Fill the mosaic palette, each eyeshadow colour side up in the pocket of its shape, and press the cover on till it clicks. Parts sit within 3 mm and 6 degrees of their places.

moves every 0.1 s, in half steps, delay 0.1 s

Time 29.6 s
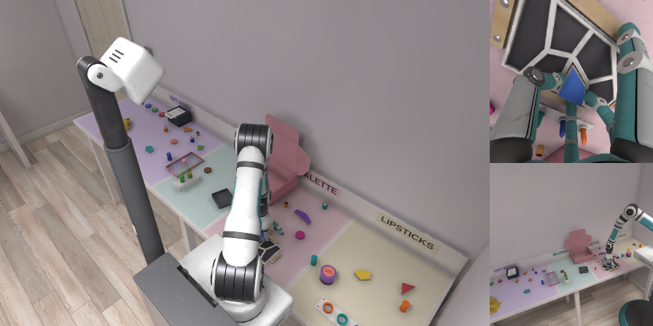C541 R507799476500600500460500591036t500474646i592470644m516521647r485521647l411471645e500643436

hold
Rt501508496m491493495
Rt500495500i502500498m502502500r498502500l494498497
Rt500496499l493498497
Rt500496499i504499498m502502500l493498497
Rt500497500i506498496m501503500r499503500l494498496
Rt500499501i505498497r500503500l495499497
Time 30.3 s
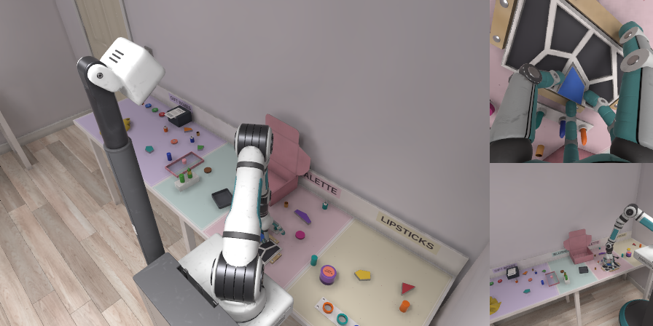C541 R507800476500600500460500591041t500470645i594469642m517522646r483522646l405469642e500643436

Rt500501501m501503500r499503500l496499497
Ri505498497m502503500r499501500l495498496
Ri504499497l495498497
Rl495498496
Ri502499498l496499497
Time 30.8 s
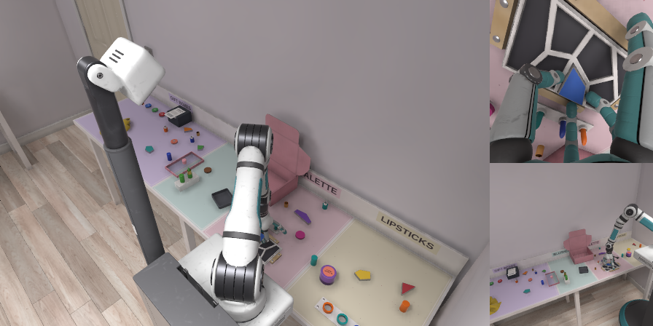C541 R507800476500600500460500591046t500470646i602467638m519526646r482525646l397466637e500643436

Ri504499497
Ri504499497l496499497
Ri504499497l496499497
R500494497t500498500i506498495r499501500l495498496
R500480497l496499497
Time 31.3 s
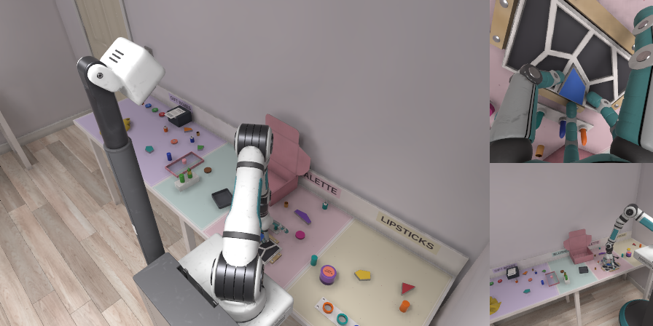C541 R507799476500600500460500591047t500470646i607465633m519526646r482525646l391465632e500643436

R504462498503502500500i504498497l496499497
R513444501518508498500i503499498
R522432506534514496500
R529438507546520494500i501500499
R536452511555526493500
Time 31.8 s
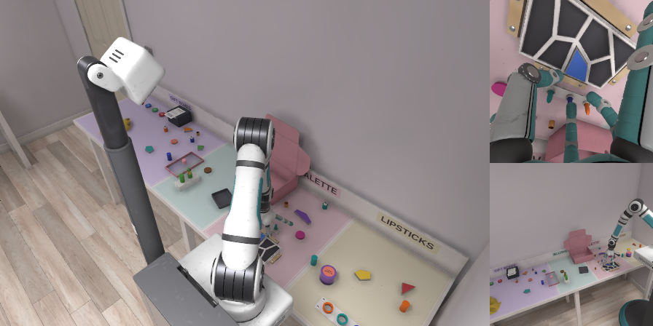C541 R512785479505597523469480593048t500468646i613463629m519526646r481526646l387464629e501630425

R539462514558530496500
R542468514558532499500i502499498
R543472515557532500500
R547476516557532503500
R558480523554534509500i501500499
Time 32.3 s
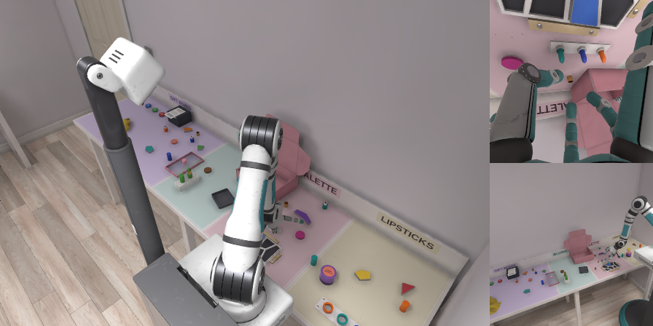C541 R524776485519573566495433574048t500468646i613463629m519527646r481526646l387464629e506631424

R565484529545538516500
R570488536517540526500
R570494539489538536500
R561498534472534537500
R550504529463528534500i502499498
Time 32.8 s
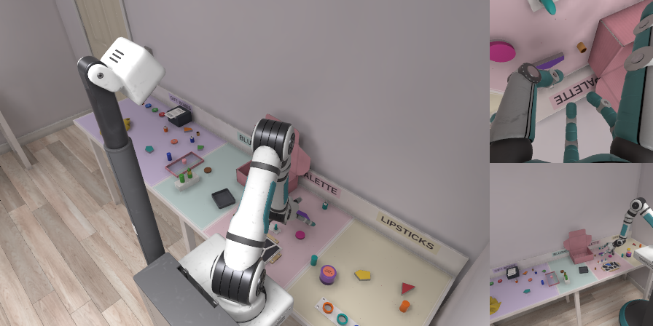C541 R541774494526570566534429562048t500468646i611464631m519526646r481526646l387464629e512633424

R544506529460526532500
R541512529459526533500
R538520527458526532500
R538526524456522528500
R535532524456520525500
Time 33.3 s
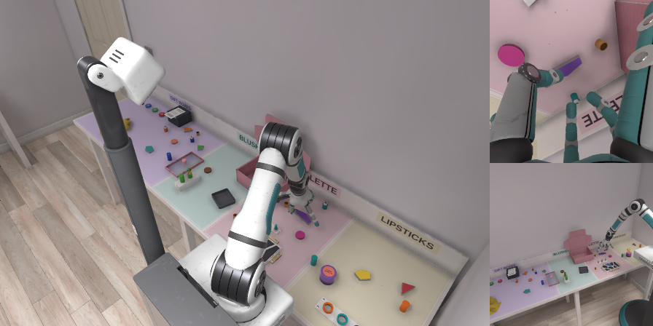C541 R553780502511597524568475569048t500468646i613463629m519526646r481526646l387464629e519641428

R529544524461516522500
R525552520470512516500
R515546511482506508500
R504532501
R499514499
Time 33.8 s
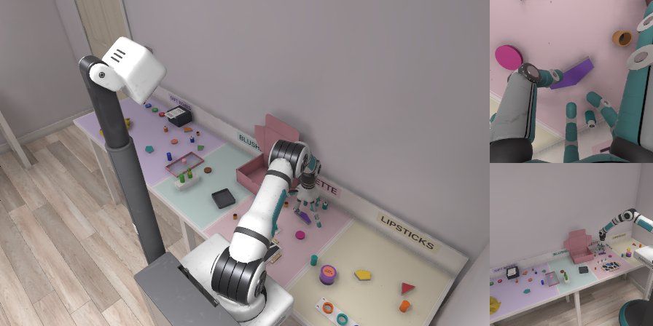C541 R558793506500600499576501564048t500468646i613463629m519527646r481526646l387464629e525662438

hold
hold
R500500497
R500506497500504500500
R500514497500506500500
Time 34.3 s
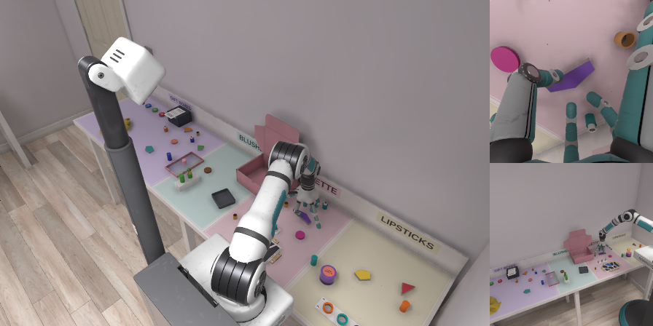C541 R558794506500600500577500564048t500468646i613463629m519527646r481526646l387464629e525663438

R500524497
R500530497
R500526497
R500520497
hold
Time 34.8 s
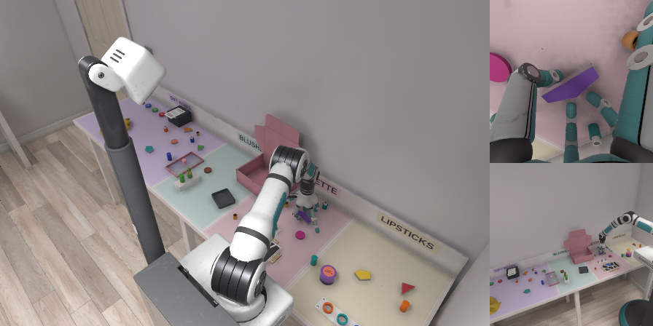C541 R558801506500600500578500563048t500468646i613463629m519527646r481526646l387464629e526668439

R500502497
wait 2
Rt500501500m499499500r501499500
Rt500504500m498497500r503496500
Rt500504500
Rt500504500m497497500r503496500
Rt500504500m497497500r503496500
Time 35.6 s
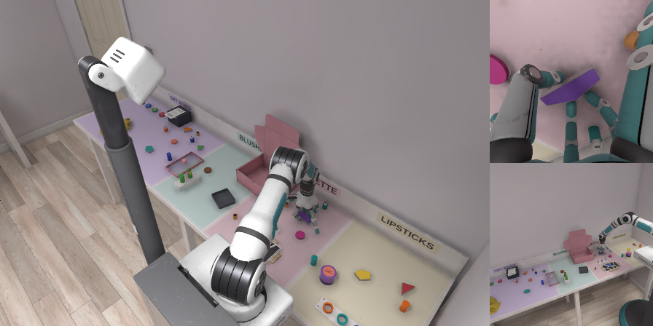C541 R558802506500600500578500563041t500472646i613463629m518524646r484523646l387464629e526668440

Rt500504500m497496500r503496500
Rt500504500m498496500r503496500
Rt500502500m498496500r500499500
Rt500499500m497496500
Rt500503498i499500500m499498499r502497498l501500500
Rt500508497i497501502m497496498r505494497l503501502
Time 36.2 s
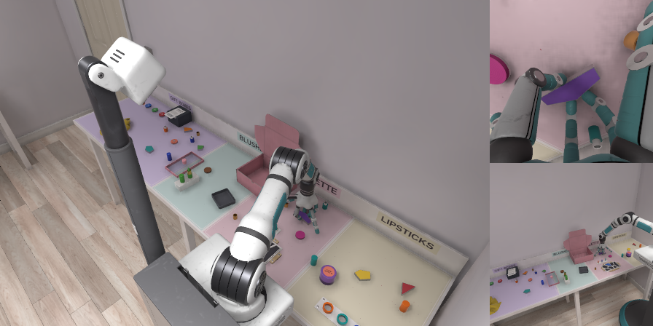C541 R558802506500600500578500563034t500475647i613463629m514520647r486520647l387464629e526668440

Rt500510496i494502505m497496497r505493497l506502505
R500494497i494502505l506502505
R500478497i495502504m497495497l506502505
R497458494503500500500i497501502l506502505
R491438481513496495500i499501501l506502504
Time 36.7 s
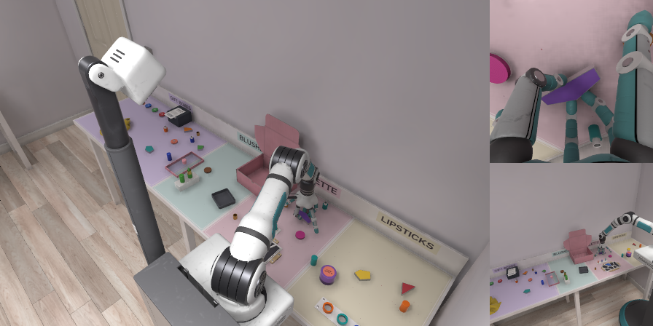C541 R558800506500600500578500563031t500476646i602467639m514519646r487519647l394466635e526667439

R481426467524488489500r504493496l506502504
R477434460533482481500i501500499l507502504
R474452460538476476500t500509496m496494497r504492496l507502504
R473462459540470471500l507502504
R471466455539466466500i497501501l505502503
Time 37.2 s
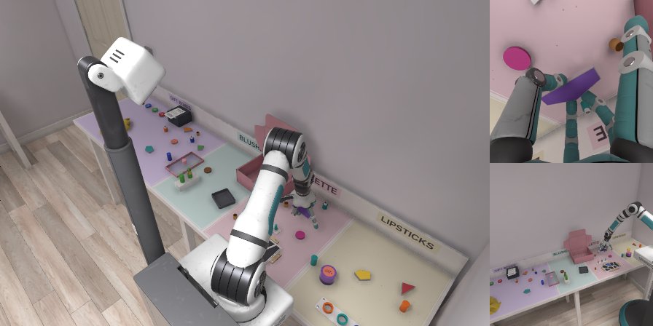C541 R554784499512596525567474569031t500476646i599468641m514519646r487519646l403469641e520642428

R468472452539464463500t500510495i496501502l505501503
R467476453538464459500t500511495i495501503m495493496r505491496l504501502
R464480454533464455500i494502503
R462482449530464452500m496493496
R456486444516462453500i497501501
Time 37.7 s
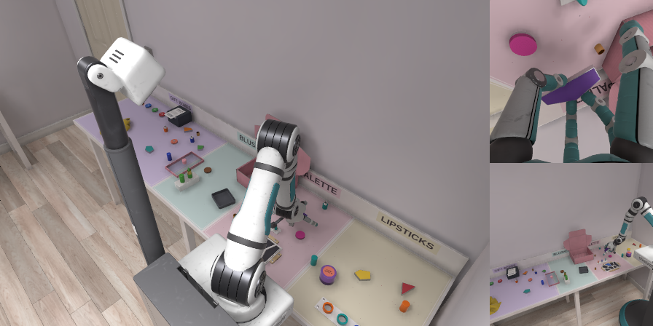C541 R545776488528573562524432569031t500476646i594470643m513519646r487519647l410471645e515633423

R449490440497458456500i498501501
R449496443476458464500
R454500450459462476500
R458506457450462487500
R463510461446462491500
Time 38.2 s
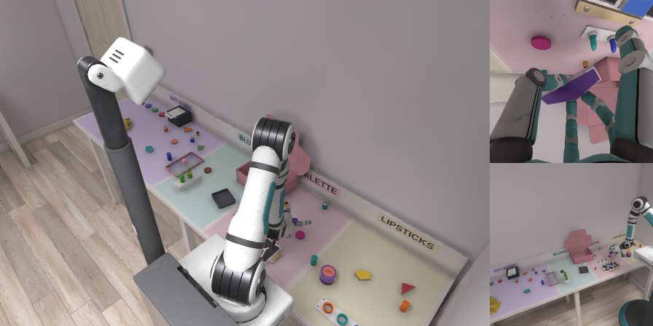C541 R532774473526570567472439574031t500476646i590471645m514519646r487518647l411471645e511629421

R464516465445462496500
R464520468445460498500
R467526468445462504500
R469534469445464510500
R472546472450470511500
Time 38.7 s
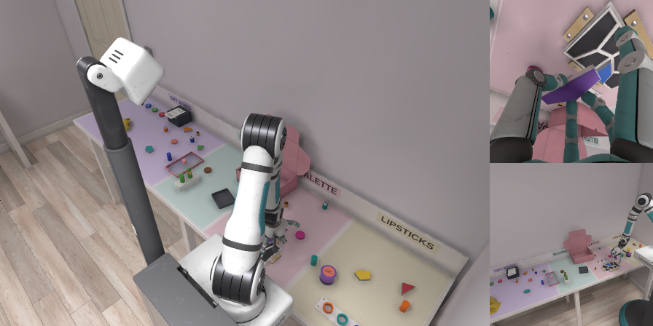C541 R521781463510595531440481578031t500476646i589471645m514519646r487518647l411471645e506624416

R476560476458476510500
R482558484473484508500
R492544490
R498524493499500501500
R500508497500500500500
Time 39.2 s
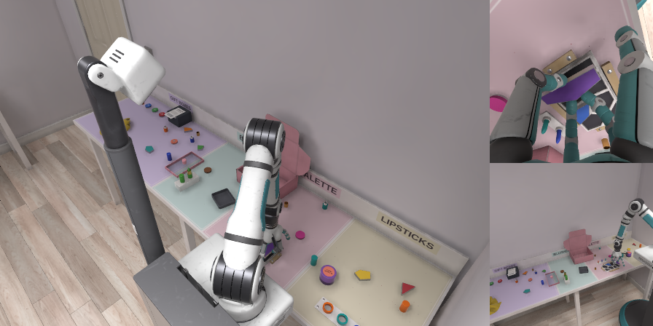C541 R515796457500600500427500568031t500476646i589471645m514519646r487518647l411471645e507636428

hold
hold
Rm496494497r504490495
R500498497503500497500
R500500497503500494500
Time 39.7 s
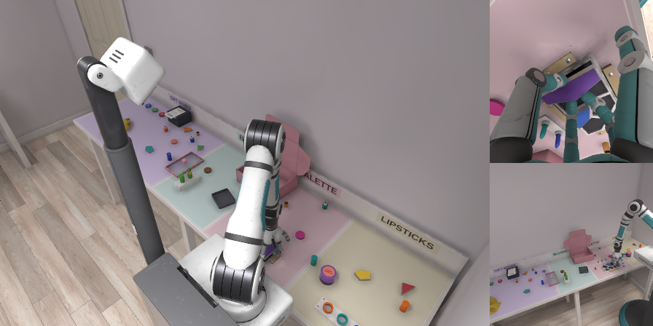C541 R515796457500600500426500568031t500476646i589471645m513519646r487518647l411471645e507636428

R500504497
R500510500503498497500
R501512499
R500508497
R500504497
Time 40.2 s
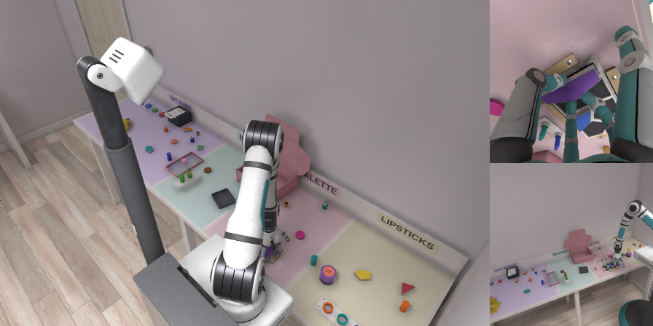C541 R515799457503600502426501567031t500476646i589471645m513519646r486518647l411471645e507637430

hold
hold
hold
Rt500496500i505498497m502502500r498502500l494498497
Rt500496499i506498497
Rt500496499i506498496m502502500r498502500l493498496
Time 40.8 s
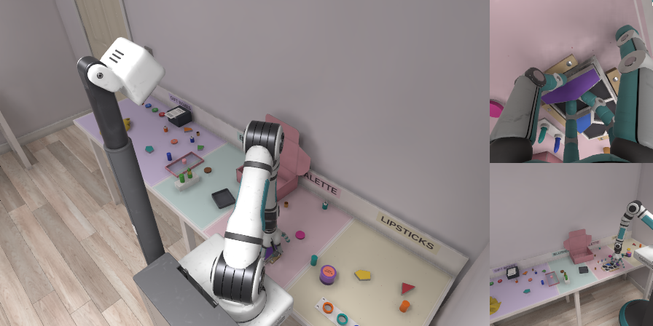C541 R515799457503600502426501567033t500474646i592471644m514520646r486519646l408470644e507638430

Rt500496499i506498496m502503500r498503500l494498496
Rt500499500i506498496m501502500r499502500l494498496
Rt500500501i506498496l494498496
Rt500501501i506498496m501501501r500501500l494498496
Ri506498496l495498496
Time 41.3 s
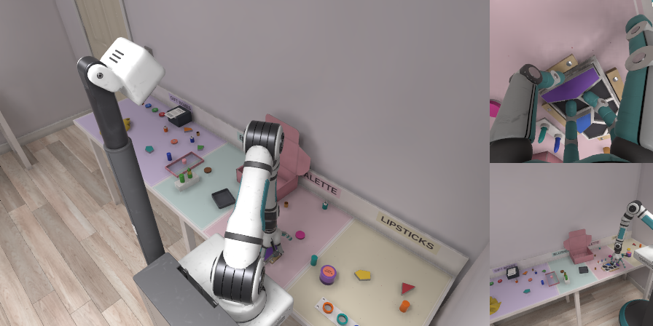C541 R515799457503600502426501567040t500471646i601467638m516523646r484522647l398467637e507638430

Ri505498496l495499496
Ri504498497l496499497
Ri504499497l495499496
Ri504499497r499501500l496498496
R501494499t500499500i505499496l497499498
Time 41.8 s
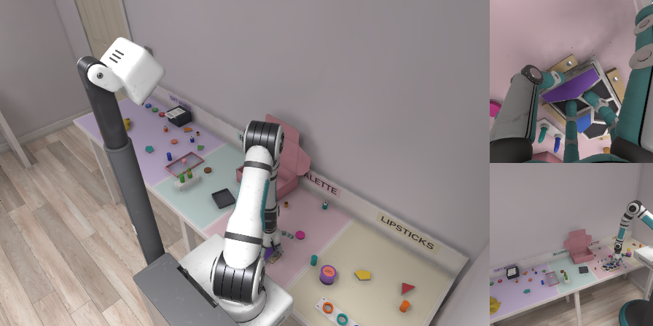C541 R515799457503600502426501567041t500471646i608465633m517523647r484522647l392465633e507638430

R501478499500500503500i504498497r499501500
R504458496503502506500i503499497l499500500
R524438489509506502500l498499498
R547426478514512497500
R573430467526518489500i503499497
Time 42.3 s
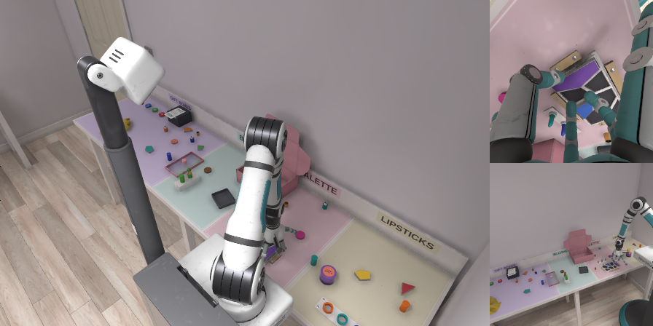C541 R521787455503600508429496571042t500470646i609465632m517523647r483523647l388464630e509627420

R593444460537522483500i504499496
R604458457540522477500
R613468456538520473500i504499496
R615478456531518469500
R614484455524516468500
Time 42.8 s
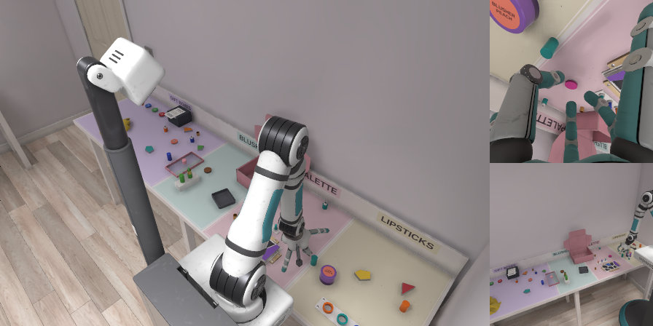C541 R550775445528588538441484579042t500470646i610464631m517523647r483523647l387463629e520621404

R614488458512516475500
R616492459499516486500
R617496460495514490500
R617498460494512492500
R617502460490512493500
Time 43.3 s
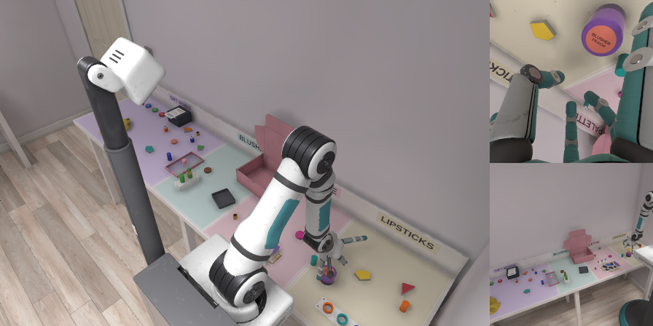C541 R579773435544582536449490586042t500470646i611464631m517523647r483523647l387463629e531623398

R617504460489510498500
R616506462482506511500
R617508463476504524500
R612512466475504531500
R606514467476502535500
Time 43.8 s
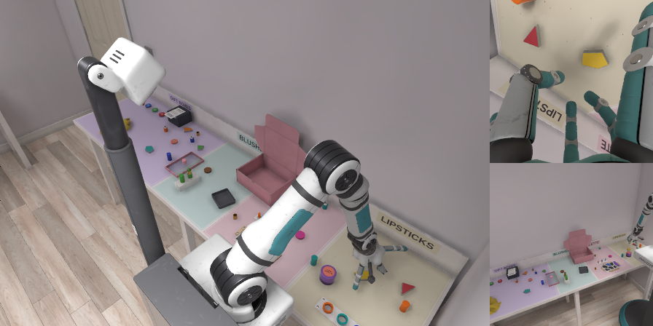C541 R612776425537591518455500589042t500470646i611464631m517523647r483523647l387463629e543628391

R598516467482502535500
R585522472485502532500
R577524475486504530500
R573536477488504525500
R564550480492504517500
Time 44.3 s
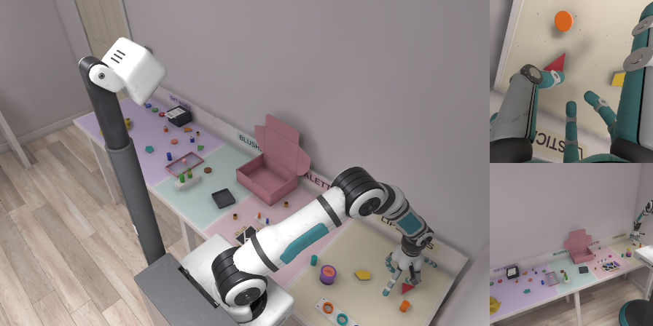C541 R638784416504600502458500591042t500470646i611464631m517523647r483523647l387463629e563653389

R542550487
R518538495499502501500
R503520500
hold
hold
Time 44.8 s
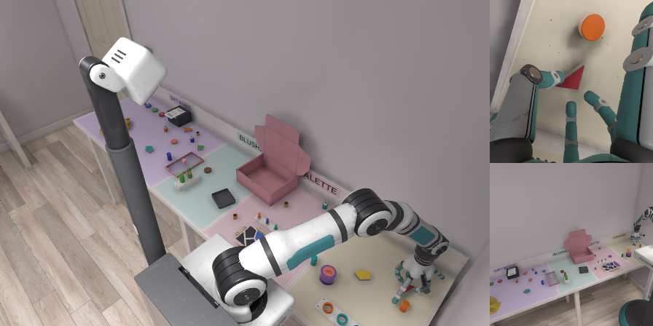C541 R643793414499600500459500591042t500470646i611464631m517523647r483523647l387463629e569666389

hold
R499498499
hold
R497498500
hold
R497498500
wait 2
R497508503
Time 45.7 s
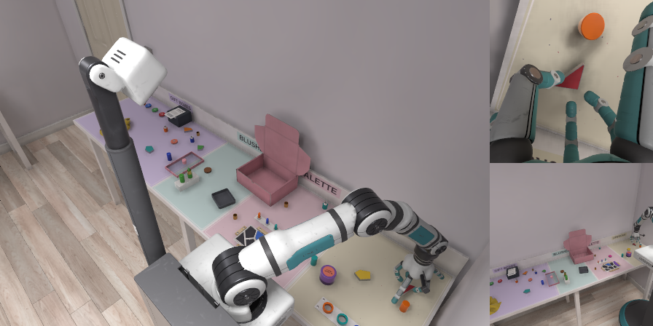C541 R643793415500600500459500591042t500470646i611464631m517523647r483523647l387463629e568666390

R496520504
R497526503
R499526501501502499500
R499524499
R499518499
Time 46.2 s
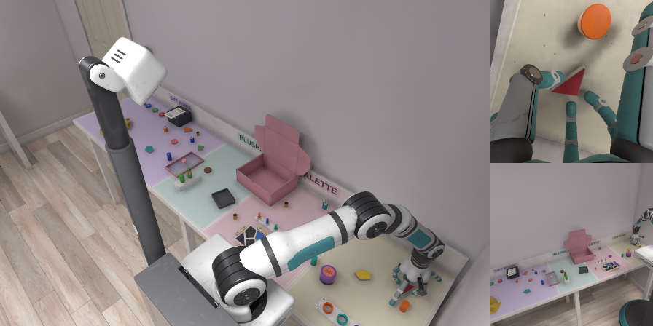C541 R643800416500600500460500592042t500470646i611464631m517523647r483523647l387463629e569670390

hold
hold
R499498499
hold
Rt500501500i502499498m499499500r501499500
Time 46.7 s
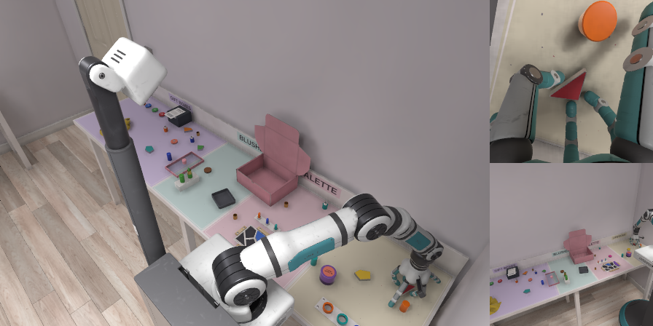C541 R643802415500600500460500592042t500470646i611464631m517523647r483523647l387463629e570672390

Rt500504500m497496500r503496500
Rt500504500
Rt500504500m497496500r503496500
Rt500504500m497496500r503496500
Rt500504500m497496500r503496500
Rt500504500m497496500r503496500
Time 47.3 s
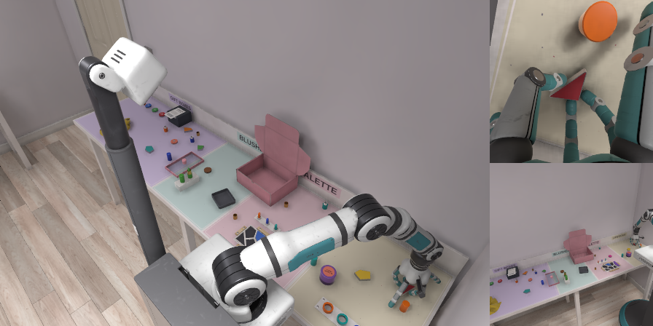C541 R643802415500600500460500592031t500476646i611464631m513519647r486519647l387463629e570672390

Rt500501500m499499500r501499500
Rt500504498i501500499m497496498r503497498l501501501
Rt500508496i498501502m495493496r505494496l503501503
R497494500t500511494i495502505m494491494r506492494l505502505
R497476500i493502506r506492495l506502505
R494456500t500511495i493502506m494492495l506502505
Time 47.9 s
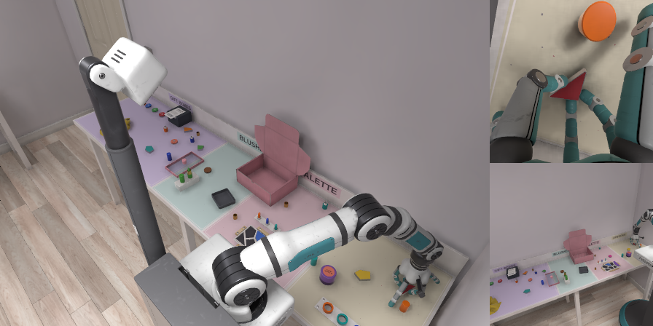C541 R643801415500600500460500592025t500478646i608465634m512516647r488516646l391465632e570671390

R480432507502496491500i494502504l506502505
R465416517505494483500i496501503l506502504
R450424525510494474500i496501502l506502504
R443444527514492467500i495501503l506502504
R439454528515492462500i497501502l507502504
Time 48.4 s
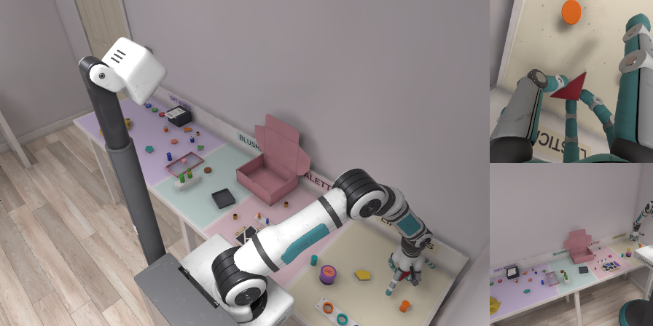C541 R634782421520598508455502589025t500478646i598468641m512516646r488516646l401468639e558645390

R431460532518490460500i496501502l507502504
R421466536521488457500l507502504
R416470539522488455500l506502503
R404472546526484456500i497501502
R396474552525482461500i496501502
